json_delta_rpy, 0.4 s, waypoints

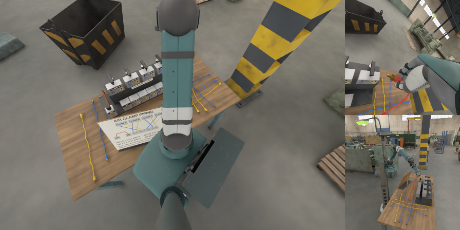R 482 -488 1292, 8 -3 -100, 58 -81 7, 9, tips 15 32 124, 22 56 126, 5 57 125. Base. Head -51 63. Camera -19 123 1811, 28 -35 -89, -78 -62 0

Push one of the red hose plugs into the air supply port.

{"arm": {"position": {"x": -1.8, "y": -0.4, "z": 0.5}, "rotation": {"roll": -0.2, "pitch": 0.1, "yaw": 0.5}, "grip": 0.00, "thumb": {"thumb_x": 2.1, "thumb_y": 22.1, "thumb_z": -8.7}, "index": {"index_x": -2.2, "index_y": -16.9, "index_z": -7.3}, "middle": {"middle_x": -0.6, "middle_y": -6.6, "middle_z": -3.9}}, "head": {"pan": 0.1, "tilt": 0.0}}
